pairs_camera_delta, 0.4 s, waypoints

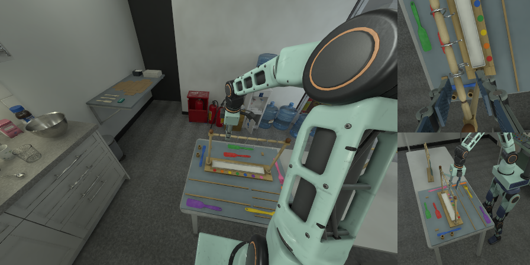R 158 4 715, 6 60 80, -16 80 -58, 40. Base. Camera 1597, 0 -74 -67

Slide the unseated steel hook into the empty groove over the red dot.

position x=+0 y=-7 z=+12 rotation rx=-2.0 ry=-1.7 rz=+1.1
